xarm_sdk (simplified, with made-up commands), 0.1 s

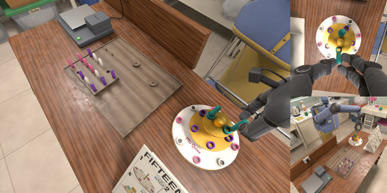R 607 207 237, -3 -2 -100, -97 -24 3, 3, tips 0 -15 177, 15 14 179, -15 7 176. Camera 898 178 594, -26 -43 -86, -85 52 0
arm.set_servo_cartesian([606.6, 207.2, 237.5, 178.0, -0.5, -76.1])
arm.set_gripper_position(17)
arm.move_thumb(0.0, -15.1, 176.6)
arm.move_index(15.2, 13.8, 178.9)
arm.move_middle(-15.2, 6.9, 176.4)

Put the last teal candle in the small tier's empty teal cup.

arm.set_servo_cartesian([607.1, 200.9, 230.6, 178.1, -0.7, -76.0])
arm.set_gripper_position(0)
arm.move_thumb(0.0, -11.1, 174.6)
arm.move_index(15.2, 4.9, 174.9)
arm.move_middle(-15.2, 6.5, 176.3)
